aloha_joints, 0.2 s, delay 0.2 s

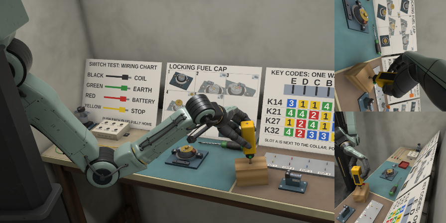R joints 75 19 100 31 -78 -89, 338 -585 166, 5 -62 -78, 99 10 -2, 41, tips 20 25 149, 27 85 150, 5 85 150, -16 83 145. Torso joints 705. Camera -899 -640 949, 86 21 -46, 15 -98 -16
[1.309, 0.337, 1.745, 0.540, -1.367, -1.560, 0.35, 0.020, 0.025, 0.149, 0.027, 0.085, 0.150, 0.005, 0.085, 0.150, -0.016, 0.083, 0.145, 0.705]

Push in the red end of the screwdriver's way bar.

[1.309, 0.336, 1.745, 0.541, -1.368, -1.560, 0.56, 0.020, 0.013, 0.149, 0.027, 0.099, 0.150, 0.005, 0.099, 0.150, -0.016, 0.099, 0.145, 0.705]
